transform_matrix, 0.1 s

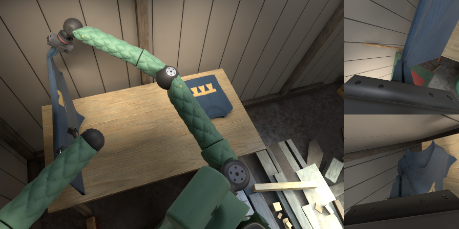R 1112 -34 481, 34 65 -68, -32 -60 -74, 4. L 575 253 482, 35 65 -68, -32 -60 -74, 3. Base. Camera 65 222 1430, 34 -41 -85, -71 -70 5
right matrix: 0.884 -0.318 0.343 1.112 -0.468 -0.598 0.651 -0.034 -0.002 -0.736 -0.677 0.481; gripper: 0.004
left matrix: 0.880 -0.318 0.352 0.575 -0.474 -0.596 0.648 0.253 0.004 -0.737 -0.676 0.482; gripper: 0.003
base: 0.000 0.000 0.000

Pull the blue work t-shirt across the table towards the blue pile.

right matrix: 0.880 -0.302 0.367 1.115 -0.475 -0.568 0.672 -0.030 0.005 -0.766 -0.643 0.498; gripper: 0.000
left matrix: 0.884 -0.301 0.357 0.577 -0.467 -0.569 0.677 0.258 0.000 -0.765 -0.644 0.498; gripper: 0.000
